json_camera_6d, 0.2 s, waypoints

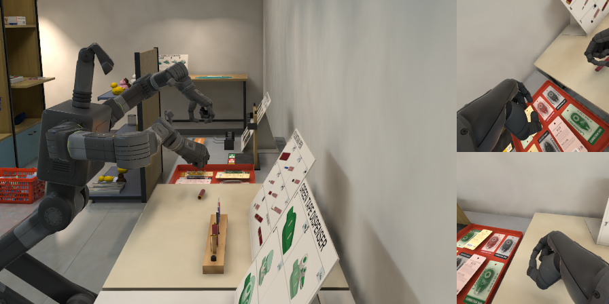R -109 42 2023, 6 63 77, 100 -1 -7, 0, tips 18 40 106, 19 52 108, 6 43 72, -9 40 64, -21 39 58. L -103 -108 2210, 1 98 22, -95 -5 29, 10, tips 17 -29 106, 18 -65 108, 6 -43 74, -10 -40 66, -21 -39 60. Base. Camera 582, -1 -98 -22
{"right": {"position": [-0.109, 0.042, 2.023], "rotation": [0.036, -0.775, 0.631, 0.998, -0.008, -0.067], "gripper": 0.000, "thumb": [0.018, 0.040, 0.106], "index": [0.019, 0.052, 0.108], "middle": [0.006, 0.043, 0.072], "ring": [-0.009, 0.040, 0.064], "little": [-0.021, 0.039, 0.058]}, "left": {"position": [-0.103, -0.108, 2.210], "rotation": [-0.297, 0.212, -0.931, -0.955, -0.054, 0.292], "gripper": 0.010, "thumb": [0.017, -0.029, 0.106], "index": [0.018, -0.065, 0.108], "middle": [0.006, -0.043, 0.074], "ring": [-0.010, -0.040, 0.066], "little": [-0.021, -0.039, 0.060]}, "base": [0.000, 0.000, 0.000]}

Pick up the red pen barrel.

{"right": {"position": [-0.107, 0.054, 2.009], "rotation": [0.037, -0.770, 0.637, 0.998, -0.010, -0.070], "gripper": 0.000, "thumb": [0.017, 0.034, 0.107], "index": [0.018, 0.059, 0.108], "middle": [0.006, 0.043, 0.072], "ring": [-0.009, 0.040, 0.064], "little": [-0.021, 0.039, 0.057]}, "left": {"position": [-0.103, -0.108, 2.210], "rotation": [-0.296, 0.211, -0.932, -0.955, -0.050, 0.292], "gripper": 0.010, "thumb": [0.017, -0.029, 0.106], "index": [0.017, -0.065, 0.108], "middle": [0.006, -0.043, 0.074], "ring": [-0.010, -0.040, 0.066], "little": [-0.021, -0.038, 0.060]}, "base": [0.000, 0.000, 0.000]}
